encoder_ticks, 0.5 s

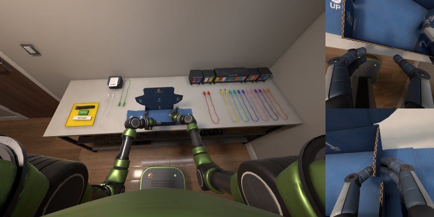R joints -5 0 81 60 -52 46, 597 -91 825, 71 12 -70, 11 -99 -6, 0, tips 0 -8 144, 12 8 147, -12 5 144. L joints -8 -11 108 50 -69 99, 457 66 876, 26 -20 -94, 19 -95 25, 62, tips 0 40 145, 12 -38 147, -12 -38 147. Torso joints 704. Base. Head 0 58. Camera 101 0 1695, 53 0 -85, 0 -100 0
1989,2045,2965,2728,1452,2567,0,0,-8,144,12,8,147,-12,5,144,1954,1918,3272,2611,1268,3175,62,0,40,145,12,-38,147,-12,-38,147,704,0,0,2048,2048,2708

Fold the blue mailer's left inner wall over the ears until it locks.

1989,2039,2948,2764,1474,2516,0,0,11,134,12,-7,139,-12,-7,139,2213,1997,3262,2691,961,3003,69,0,44,145,12,-43,147,-12,-43,147,704,0,0,2048,2050,2707
